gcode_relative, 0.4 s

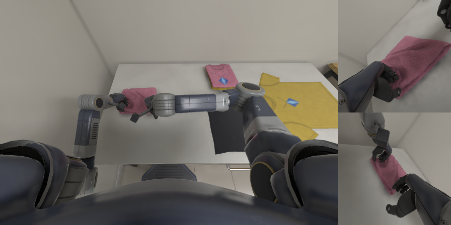R 390 84 903, 0 0 -100, 86 50 0, 47, tips 15 16 125, 21 77 126, 4 78 125, -12 78 122, -27 81 109. L 462 269 838, 0 0 -100, -98 18 0, 21, tips 15 -28 124, 21 -64 126, 4 -64 126, -12 -65 122, -28 -67 109. Base. Head 0 60. Camera 100 1 1408, 50 0 -87, 0 -100 0

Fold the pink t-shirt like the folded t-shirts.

T1 G91 G1 X0.0 Y0.0 Z0.0 A0.0 B0.0 C0.0 S47.1
T2 G91 G1 X0.0 Y0.0 Z0.0 A0.0 B0.0 C0.0 S5.0
T2 M100 (thumb) 0.2 -4.6 0.0
T2 M100 (index) 0.0 7.9 -0.9
T2 M100 (middle) 0.0 7.1 -0.9
T2 M100 (ring) 0.0 5.9 0.0
T2 M100 (little) 0.9 6.9 0.0
